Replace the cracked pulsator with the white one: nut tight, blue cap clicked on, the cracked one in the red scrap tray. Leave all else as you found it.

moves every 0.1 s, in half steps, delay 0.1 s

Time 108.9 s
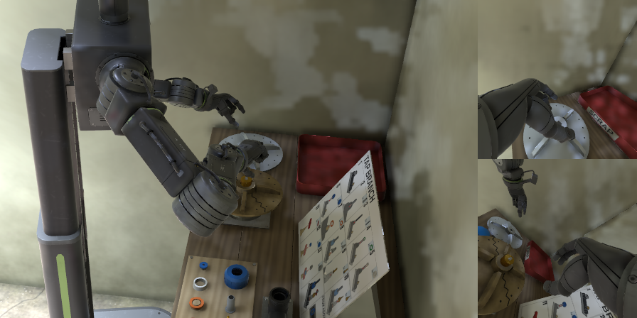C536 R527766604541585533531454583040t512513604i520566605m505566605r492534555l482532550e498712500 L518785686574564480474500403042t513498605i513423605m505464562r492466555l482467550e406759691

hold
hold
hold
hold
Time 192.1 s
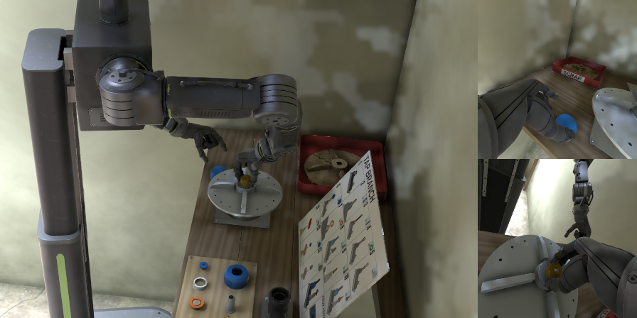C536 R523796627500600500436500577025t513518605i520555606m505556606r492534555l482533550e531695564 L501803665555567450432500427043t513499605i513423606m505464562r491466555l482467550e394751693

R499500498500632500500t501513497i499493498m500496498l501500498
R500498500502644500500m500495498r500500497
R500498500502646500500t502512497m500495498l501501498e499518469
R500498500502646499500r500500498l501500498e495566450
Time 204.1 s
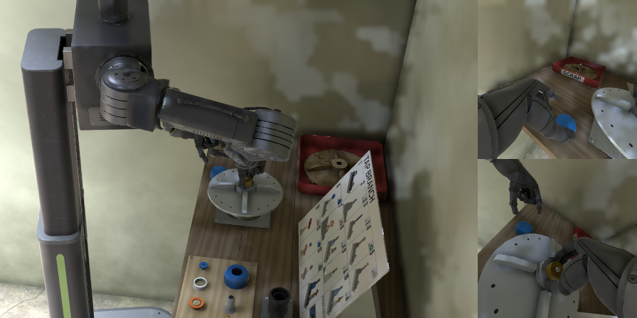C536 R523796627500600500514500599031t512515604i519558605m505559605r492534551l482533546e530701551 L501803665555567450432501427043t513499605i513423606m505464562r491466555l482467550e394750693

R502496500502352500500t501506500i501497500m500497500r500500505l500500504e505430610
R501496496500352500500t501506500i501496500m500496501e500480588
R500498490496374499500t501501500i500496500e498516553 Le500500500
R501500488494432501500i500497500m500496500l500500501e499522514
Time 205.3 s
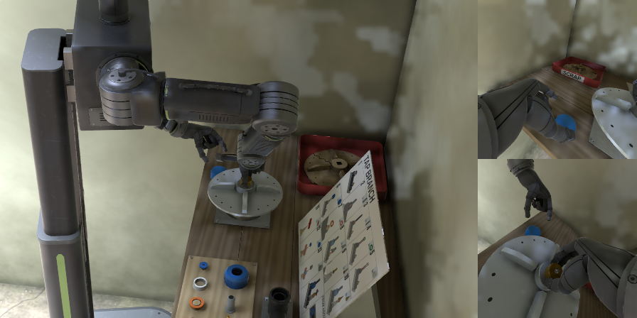C536 R523796628499600502534498594023t512518604i519553605m505554604r492533551l482533546e531698555 L501803665555567450432501427043t513499605i513423606m505464562r491466555l482467550e394750693

R497500493496646501500
R498500491496646501500t503515497m500498499r500500498l500500498e474622516
R497500495498630500500t503513497m500496498r500501498e488568563
R497500497499588498500t502511497i499495498m500494498l500501498e498526563
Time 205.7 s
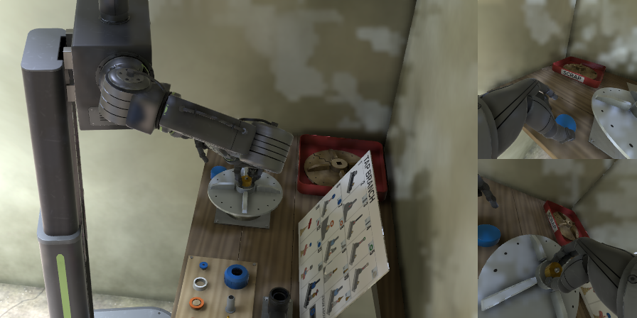C536 R524796627499600500592501540022t513521604i520555605m505556605r492533549l482533544e527718554 L501803665555567450432501427043t513499605i513423606m505464562r491466555l482467550e394750693

Ri499494498
hold
R497500497500504500500t501510498r499501499l500501499
Rt501508498i499495499m499494498
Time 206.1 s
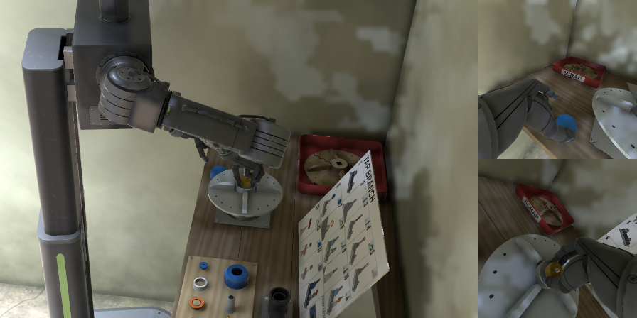C536 R524796627500600500598500521022t513521604i520555605m506556605r492534548l482534543e527718559 L502803665555567450432501427043t513499605i513423606m505464562r491466555l482467550e394750693

Rm499495498
R496498499500488500500t500503500i499498500m500498500
R497498497500470500500t500499500i500500499m501500500r501499501l500499501
R499498498500434500500i500501500m501501500
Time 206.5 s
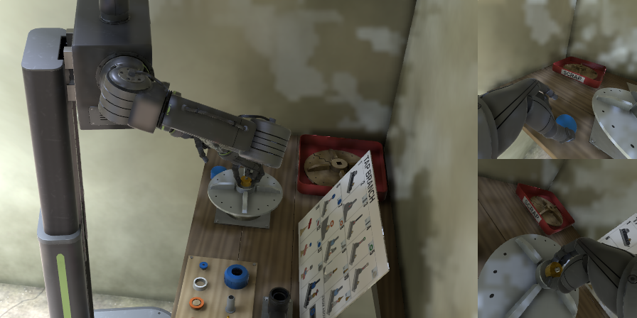C536 R524796627500600500596500526024t513520604i520556605m505557605r492535548l482535543e528718559 L502803665555567450432501427043t513499605i513423606m505464562r491466555l482467550e394750693

R499498498500398502500t500498500i500501500m500502500e508452440
R497498497500370502500t500498500i500502500m500503500e505448427
R497498497502356500500t500498500i500502500e503446435
R496498499502352500500
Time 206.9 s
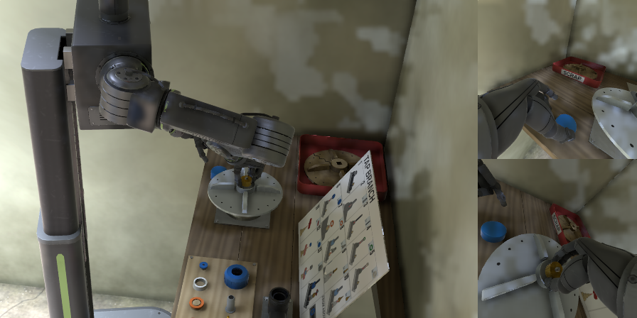C536 R523796627500600499562501579029t514518604i520559605m506559605r492534548l482534544e529710549 L501803665555567450432501427043t513499605i513423606m505464562r491466555l482467550e394750693

R498498500504352501500
R500498500504352501500m500501500
R502496500504354501500t499502500i500499500m500499500r499500506l501499505e509416611
R500496498502352500500t499505500i500496500m500496500r499500507l501499507e502456597
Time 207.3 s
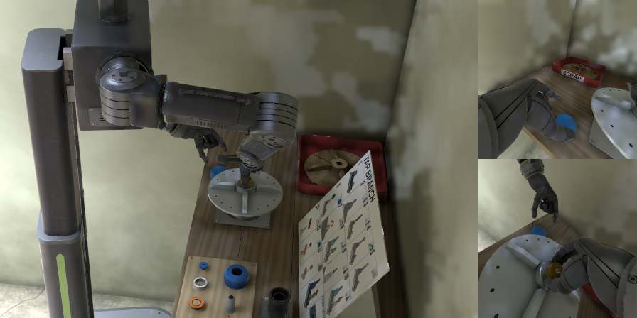C536 R523796628500600502483498599030t514517604i520559605m506560605r492534550l482534544e531695559 L502803665555567450432501427043t513499605i513423606m505464562r491466555l482467550e394750693

R499498494498356500500t498500500e500504572
R500500490494402499500i500496500m500496500e499524531 Le501500502
R502500490494464499500t498502499i500498500e500522498
R501500496496538499500t499507499l500500499e502510466
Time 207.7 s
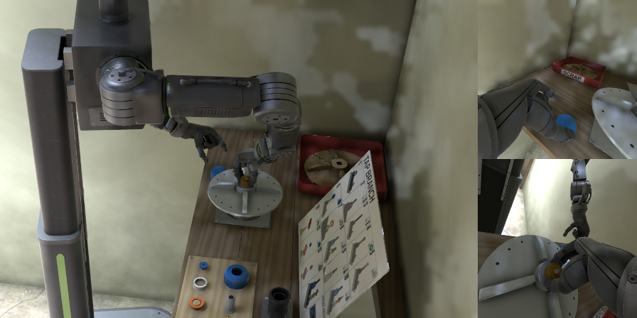C536 R523796627500600501430499571026t513517604i520555605m506556605r491534555l482533550e531695566 L502803665555567450432500427043t513499605i513423606m505464562r491466555l482467550e394750693

R499500498498594500500t501511498i499497499m499497499r500500498l500500498
R499500498500628500500t501513498i499495499m499495498
R500498498502642500500r500500497l501500498
R500498500502646500500i499494498m500494498l501500498e500510475
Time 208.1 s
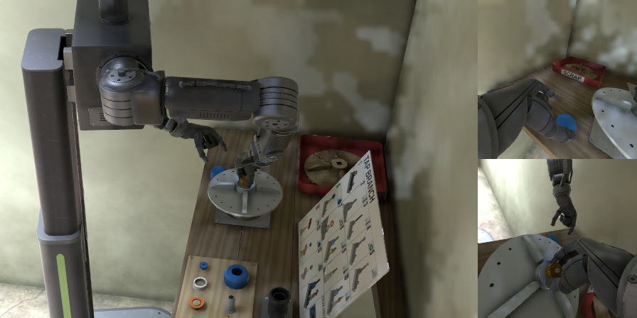C536 R523796627500600500482500598023t512520604i520555605m505556605r491534553l482533548e531693560 L502803665555567450432501427043t513499605i513423606m505464562r491466555l482467550e394750693

R500498500502648500500r500500498e496556454
R498500500500648500500t502513497r500500498l500500498e487610440
R499500496498646501500i499497499m500497499r500500498l500500498
R497500493496646501500
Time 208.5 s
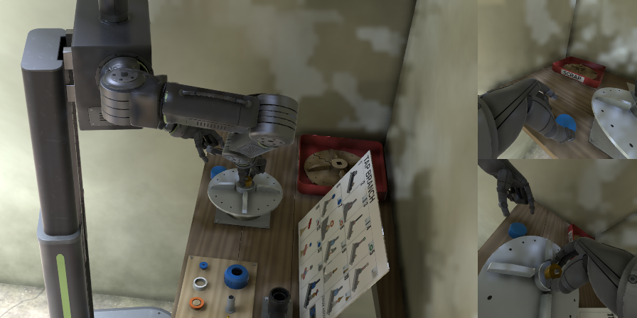C536 R524796627500600502561499579022t511519605i520553604m505554605r492534551l482533546e530706553 L501803665555567450432501427043t513499605i513423606m505464562r491466555l482467550e395750693

R497500495496642501500t503512498m500497499r500500498l500500499e479602538
R497500497498598500500t500504499i500498499m500498499r500500499e489556547
R497500497499536498500t499498500i500498500m500499500r500500501l500500501
R496500499500462498500t499497500i500499500m500500499
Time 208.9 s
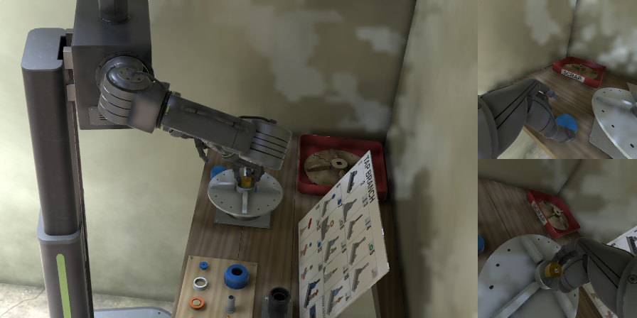C536 R524796627500600500595500530024t511519604i520555605m505556605r492534550l482533545e528717557 L502803665555567450432500427043t513499605i513423606m505464562r491466555l482467550e395750693

R497500497500406500500t500497500i500501500m500501500e506458448
R497500495500372500500t500497500m500502500e504450429
R495498495500358500500t500496500i500503500m500503500e503446435
R497498497502352500500t500498500
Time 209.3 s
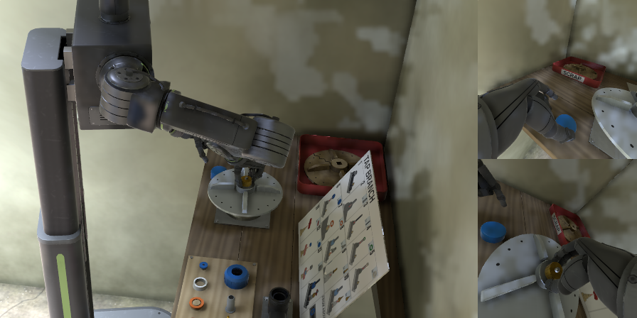C536 R524796627500600499562501579029t511515604i520557605m505558605r492534551l482533546e529710549 L501803665555567450432501427043t513499605i513423606m505464562r491466555l482467550e395750693

R496498499502352500500
R500498502504352501500
R500496502504354501500t502503500r500500504l500500504e510414615
R500496498502352500500t502508500i500497500m500496500e502454605
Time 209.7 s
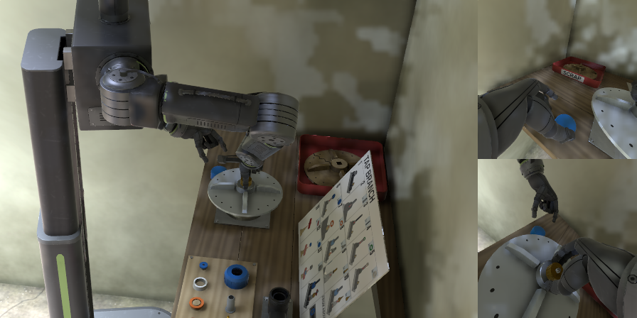C536 R523796628500600502483498599031t511515604i520558605m505559605r492534552l482533547e531695558 L502803665555567450432501427043t513499605i513423606m505464562r491466555l482467550e395750693

R499496494498356500500t501511500e499498576
R501500488494402501500t500501500i500496501e498522534 Le502502500
R502500490494464501500t499502499i500498500e500524498
R501502496496538499500t499506499e501510459
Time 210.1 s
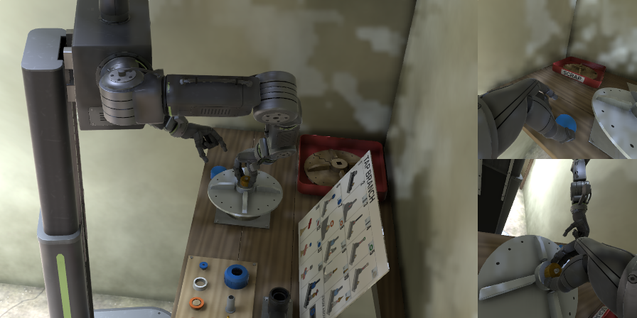C536 R523796627499600500430499571025t513518605i520556606m505556605r492534555l482533550e531695566 L502803665555567450432501427043t513499605i513423606m505464562r491466555l482467550e394750693

R499500498498594500500t500510498i499497499m500497499r500500498l500500498
R498498500500628500500t500513497i499496498m500495498l501500498
R500498500502642500500t501511497r500500497
R500498500502646499500t502512497i499495499m500493498l501500498e499514469
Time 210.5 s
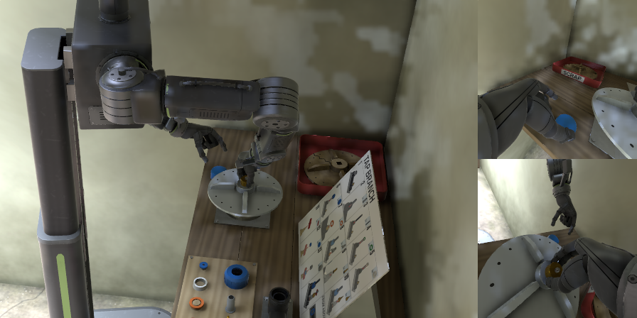C536 R523796627499600500482500598023t512520604i520555605m505556605r492534553l482533548e531693560 L502803665555567450432501427043t513499605i513423606m505464562r491466555l482467550e394750693

R500498502500648498500r500500498e495562450
R498498500498648500500r500500498l500500498e485616433
R497500495498646501500t503514497i500497499m500497499r500500498l500500498e473646447
R497500493498646501500e473632492
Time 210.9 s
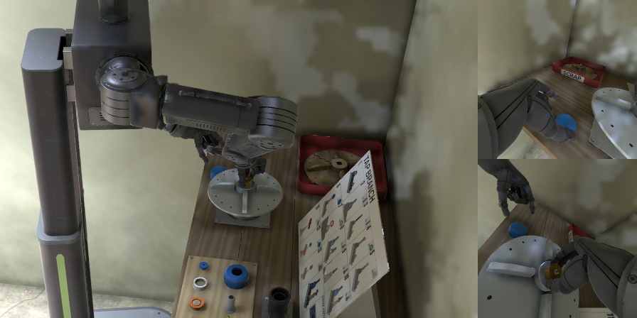C536 R524796627500600501561499579022t511519604i520553605m505555605r492533551l482533546e530707551 L502803665555567450432501427043t513499605i513423606m505464562r491466555l482467550e395750693

R497500495498642501500t504513498i500498500r500500498e481592547
R497500497498598500500t501504499i499498499m500498499r500500499e494538560
R496498499499536498500t498498500i499498500m500499500r500500501l500500501
R496498499499462498500t498497500i499499500m500499500e511462496
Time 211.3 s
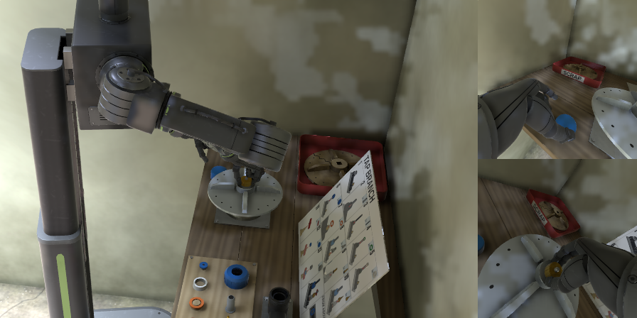C536 R524796627500600500595500530024t512520604i520555605m506557605r492533550l482533545e528717557 L501803665555567450432500427043t513499605i513423606m505464562r491466555l482467550e395750693

R497500497500406500500t499496500i499500500m500500499e507458452
R497500495500372500500t500497500i500501500m500501500e504452429
R497498495500358500500t500496500i500502500m500502500e503448435
R497498497502352500500t500498500i500502499m500502500
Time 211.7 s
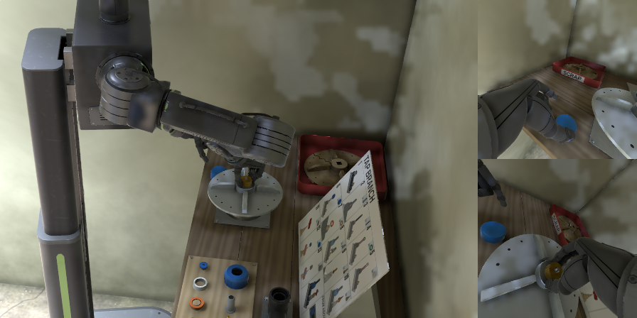C536 R524796627500600499562500579029t511516604i520557606m505558605r492533551l482533546e529710549 L502803665555567450432501427043t513499605i513423606m505464562r491466555l482467550e394750693

R496500499502352500500t501500500i500501499m500502500
R498498501504352501500t500501500
R500496502504354501500t502503500i501501500r500500505l500500504e510414609
R500494500501352502500t501506500i501498501e503456603
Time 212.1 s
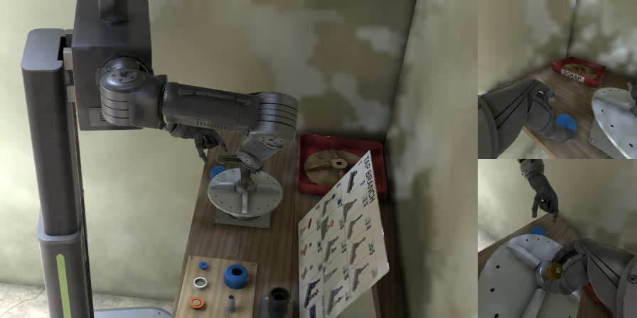C536 R523796628501600502483498599031t511516604i520558604m505559605r492533552l482533547e531695558 L502803665555567450432501427043t513499605i513423606m505464562r491466555l482467550e394750693

R499496494498356501500t501501500i500498501e500502572
R501500488494402499500i500496500e499524533 Le501502504
R502502490494464499500t499502500i500497500e500526498
R503500497496538499500t500507499i500498499m500498499r500501499e502510466
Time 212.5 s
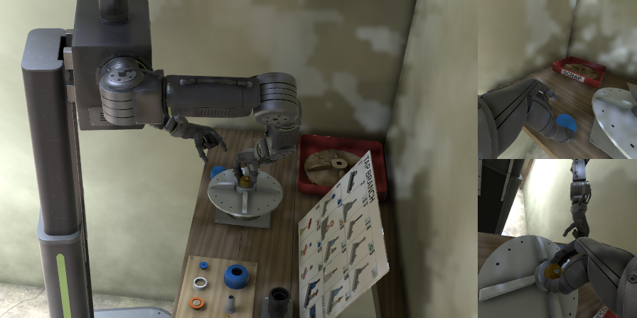C536 R523796627500600501430499571029t513516605i520556605m505560605r492533556l482533550e531696566 L502803665555567450432501427043t513499605i513423606m505464562r491466555l482467550e395750694

R499500498498594500500t500511498i499497499m500496499r500500498l500500498
R498498500500628500500t501513497i499495498m500494498r500500497l501500498
R498498500502642500500t501511498i499495499m500496499
R500498500502646500500t503511498i499494499m500496499r500500498l501500498e500510475
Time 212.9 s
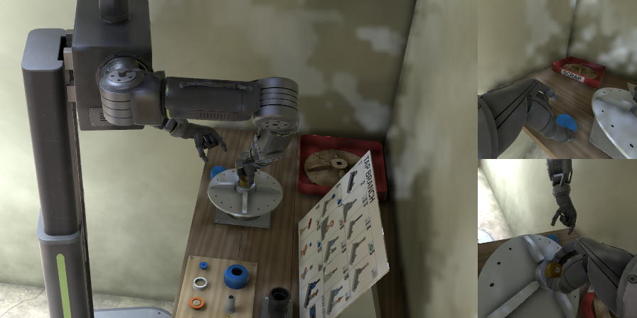C536 R523796627499600500483500598023t510520604i520555605m506557604r492534553l483533548e531693560 L502803665555567450432501427043t513499605i513423606m505464562r491466555l482467550e395750694

R498498500500646498500i499495499r500500498e495558458
R496500499498646500500t507512498r500500498l500500498e487608440
R495500495496646501500t510513498r500500498l500500498
R493502494498648501500i499497499r500500498
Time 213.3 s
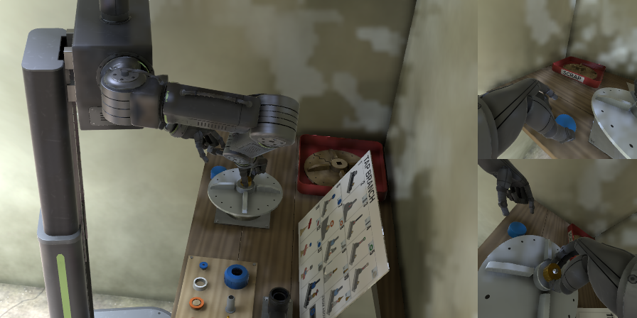C536 R524796627500600501561499579020t505521604i520554605m505554603r492533551l482533546e530706552 L502803665554567450432501427043t513499605i513423606m505464562r491466555l482467550e395750693

R490500498498644501500t514511498r500500498l500500498e480602541
R492500500498610500500i499494499r500501498e487564555
R493500504498564500500l500501498e495528546
Rt510509498m499496499
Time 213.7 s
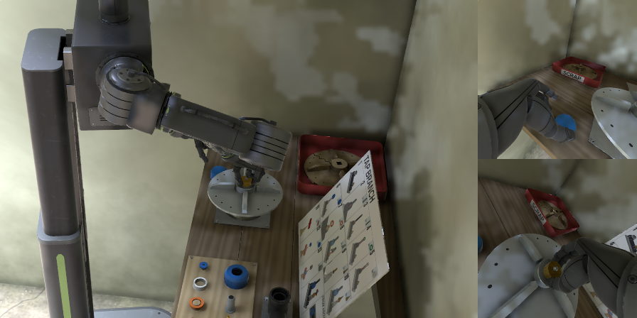C536 R524796626500600500597500525022t510522604i520556605m506556604r492534549l482533544e527718558 L501803665555567450432501427043t513499605i513423606m505464562r491466555l482467550e395750693

hold
Ri498493498r499501499l500501499
hold
R498500501500498500500t506506499i499496499m500498499
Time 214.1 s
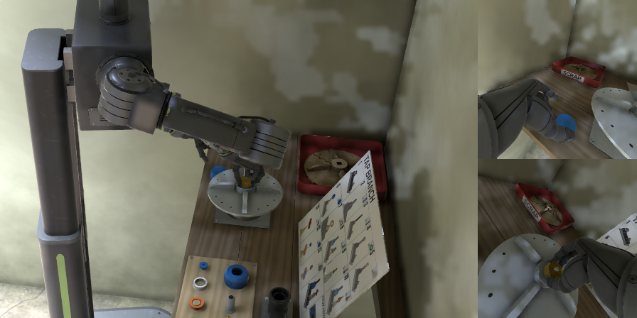C536 R524796627500600500598500522022t510521604i520556605m505556604r492535548l482535543e527718559 L502803665555567450432501427043t513499605i513423606m505464562r491466555l482467550e395750694

R498500501500488500500t501501500i500499500m500499500r501499501l500499500
R498500500500470500500t500499500i500501500m500501500
R498500500500438500500t500499500i500502500m500502500e509462471
R496500499500412500500t500498500i500502500m500503500e506462448
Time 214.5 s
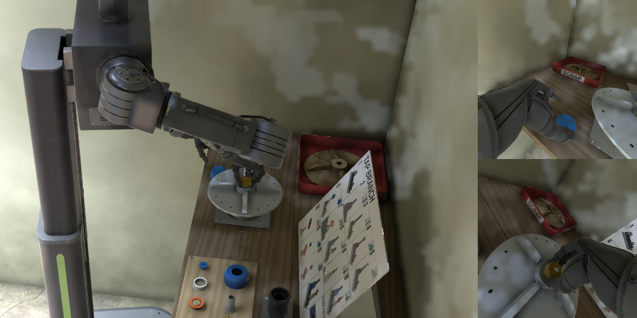C536 R524796627500600500593500536025t510519604i520557606m505557604r493534548l482534543e528716557 L501803665555567450432501427043t513499605i513423606m505464562r491466555l482467550e395750694

R496498499500396500500t500498500i500503500m500503500e501466434
R499498498502390500500t500496500i500504500m500503500
R499498498502388500500t500497500m500501500e502456455
R500498498502396500500t500499500l500500501
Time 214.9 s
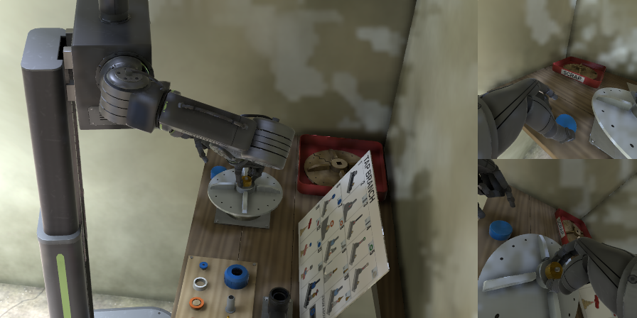C536 R523796627500600500557500582032t510516604i520561606m505560604r493534548l482534543e529709548 L501803665555567450432501427043t513499605i513423606m505464562r491466555l482467550e395750693

R498498500502422500500
R500498500502452500500t501500500
Rt501500500i500501500r500500502l500500501
R499498498500490500500t502500500m500501501r499500503l501499503
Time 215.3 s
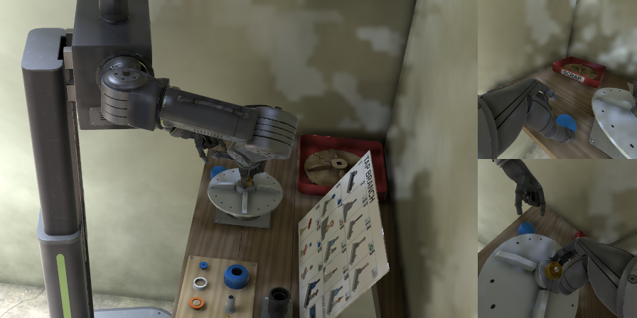C536 R524796627500600500525500597032t510516604i520562606m505560604r493534549l482534544e530703548 L502803665555567450432501427043t513499605i513423606m505464562r491466555l482467550e395750693

Ri499500500r499499503
Rt502505501i499494500m501497501r499500505l501499505
Rt501505500i500494500m501495500l500500504
Rt501505500i500494500m500495500
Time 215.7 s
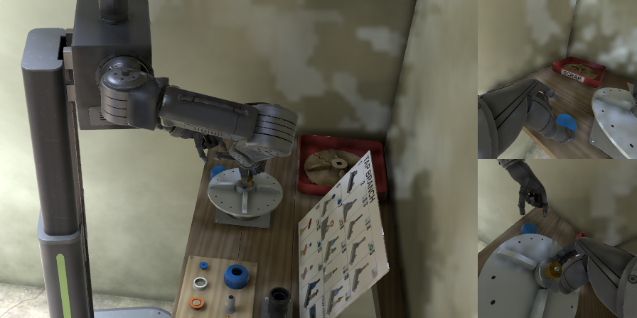C536 R524796627500600500523500597026t512520605i520559606m505559606r492534554l482533549e530703549 L501803665555567450432501427043t513499605i513423606m505464562r491466555l482467550e395750693

Rt501506500i500499500m500499500
Rt501504499i500497499m500498499
Rt501512497i499493498m500494498r500500499l500500499
Rt502519494i499489497m500490496r500500497l500500498
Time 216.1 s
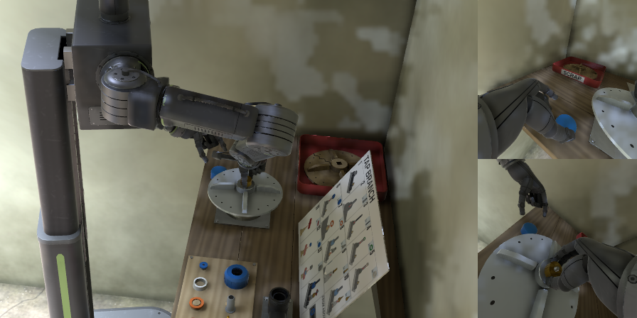C536 R524796627500600500523500597023t513521605i520557606m505558606r491534555l482533550e530703549 L502803665555567450432501427043t513499605i513423606m505464562r491466555l482467550e395750693

Rt502521493i498488497m499489496l501500498
Rm499489496l501500498
Rr500500498l501501498
R498500500500492500500r500500498
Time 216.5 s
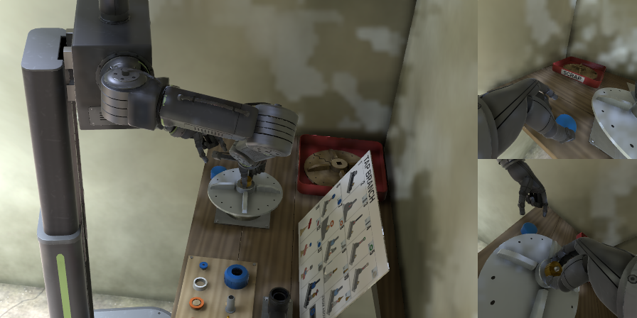C536 R524796627500600500523500597021t513522604i520557606m504556605r492534552l483533547e530703549 L501803665555567450432501427043t513499605i513423606m505464562r491466555l482467550e395750693

R498500500500468500500t501520493i499488496r500500498l500500498
R498500500500462500500
R498500500500488500500r500500498l500500498
R498500500500526500500
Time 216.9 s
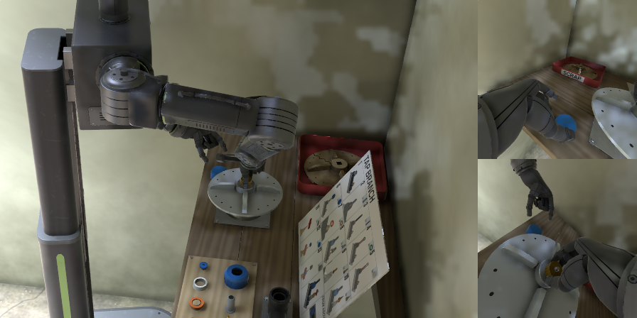C536 R524796627500600500509500600021t513522604i521556605m504556605r492534550l482533545e530699552 L502803665555567450432501427043t513499605i513423606m505464562r491466555l482467550e395750693

R496500499500552500500
R496500499500564500500t502522493i498490497r500501498l500501499
R498500500500566500500
R498500500500568500500
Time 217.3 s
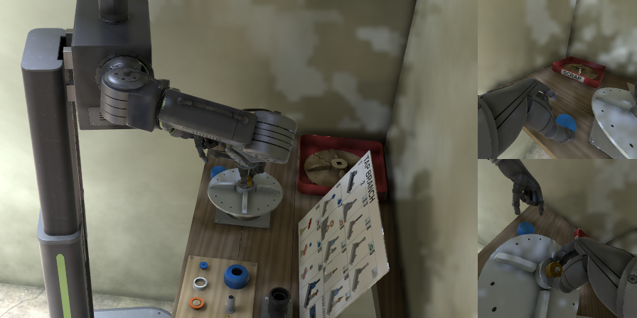C536 R523796627500600500540500592021t509522604i521555605m504556605r492535548l482534544e528708546 L501803665555567450432501427043t513499605i513423606m505464562r491466555l482467550e395750693

R498500500500568498500e485558494
R498500500500568498500t506521493r500501499l500501499
R498500500500568498500
R498500501500568500500
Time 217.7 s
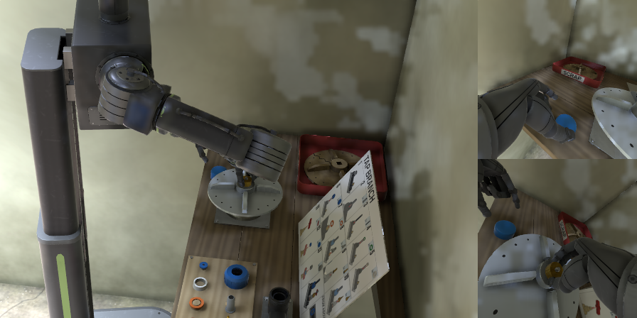C536 R523796627500600500572500570021t509522604i520555605m504556605r492535547l482535543e526718545 L501803665555567450432501427043t513499605i513423606m505464562r491466555l482467550e395750693

R498500501500568500500e489546528
R498500501500566500500
R497500503500566500500t507521493r500501500e503514556
R498500501500558500500e522464583
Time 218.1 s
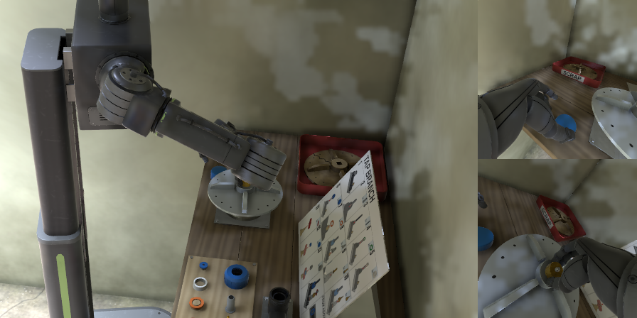C536 R523796627500600500592500538021t510522604i520555605m504556605r492536547l482535543e524725551 L502803665555567450432501427043t513499605i513423606m505464562r491466555l482467550e395750694

R498500500500540498500e526448576
hold
hold
hold
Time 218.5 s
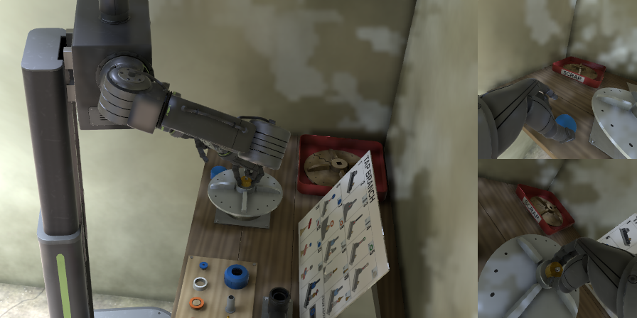C536 R523796627501600501598499521021t510522604i520555605m504556605r492536547l482535543e527718560 L502803665555567450432501427043t513499605i513423606m505464562r491466555l482467550e395750693

hold
R498498500500490502500t506518495i498491498m500491497
R499498498500476500500t502508498i499496499m500496499
R500498498500446500500t499500500i500500499m500501500e510462476
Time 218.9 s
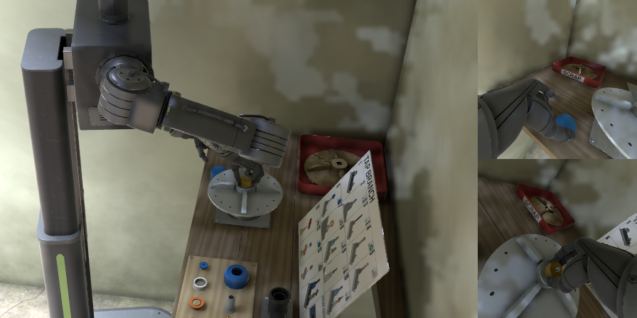C536 R523796627500600500597500526022t511522604i520556605m504556605r492536547l482535543e528717559 L502803665555567450432501427043t513499605i513423606m505464562r491466555l482467550e395750693

R499498498500420500500t499499500i500501500e508458455
R499498498500400500500t499499500i500502500m500502500e504462439
R499498496500390500500t499499499i500502500m500502500e498470430
R499498496500388500500t499496500i500504500m500505500e498468438
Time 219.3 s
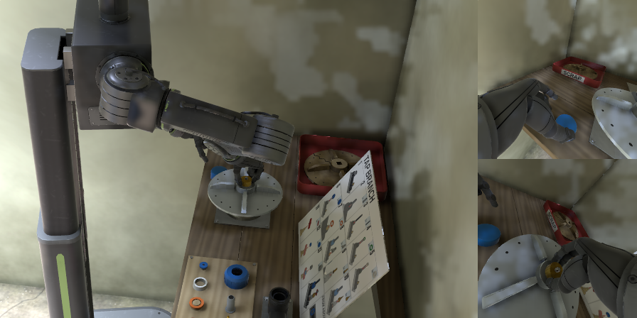C536 R523796627500600500573500569026t511519604i520558605m504558605r492536547l482535543e529711551 L501803665555567450432501427043t513499605i513423606m505464562r491466555l482467550e395750694

R499498496502392500500t500497500i500503500m500503500r500500501l500500501
R499498498502414500500
R500498500502442500500
R500498500500470500500t501500500m501500500r500500503l501498502
